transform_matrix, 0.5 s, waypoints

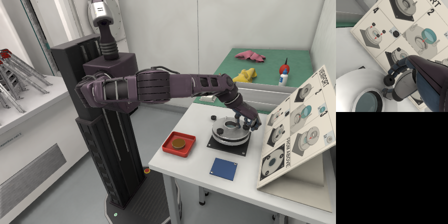R 589 51 945, -1 -1 -100, 98 19 -1, 35, tips 13 16 104, 20 63 105, 5 64 105, -9 34 50, -19 34 46. Base. Camera 647 -600 1432, -43 72 -54, 88 46 -10
matrix: -0.192 0.981 -0.007 0.589 0.981 0.192 -0.006 0.051 -0.004 -0.008 -1.000 0.945; gripper: 0.035; thumb: 0.013 0.016 0.104; index: 0.020 0.063 0.105; middle: 0.005 0.064 0.105; ring: -0.009 0.034 0.050; little: -0.019 0.034 0.046
base: 0.000 0.000 0.000

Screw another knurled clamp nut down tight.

matrix: -0.369 0.905 -0.212 0.588 0.929 0.358 -0.090 0.059 -0.006 -0.230 -0.973 0.952; gripper: 0.045; thumb: 0.012 0.011 0.105; index: 0.020 0.067 0.105; middle: 0.005 0.067 0.105; ring: -0.009 0.034 0.055; little: -0.018 0.033 0.050
